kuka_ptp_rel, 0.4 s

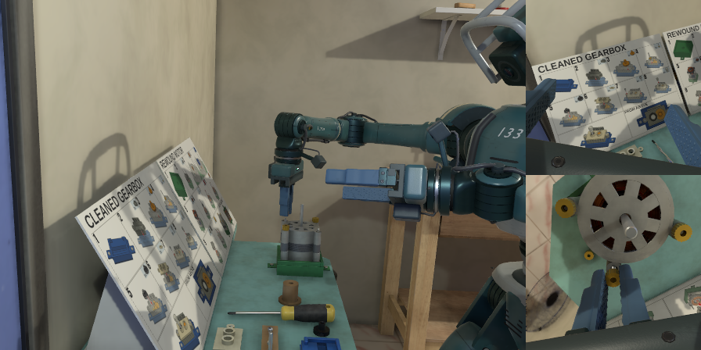R joints 87 46 -82 95 -92 96 -104, 492 -228 133, 0 0 -100, 46 89 0, 14. L joints 35 84 -35 138 14 -26 -130, 476 220 297, 89 -45 -7, -44 -81 -38, 110. Torso joints 396. Base. Camera 670 921 453, -10 -98 -20, -99 9 4

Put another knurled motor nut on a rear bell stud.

R: PTP_REL {A1 -0.92, A2 -0.08, A3 -0.40, A4 -0.23, A5 -0.75, A6 -1.01, A7 -0.20}
R: GRIP(7.7)
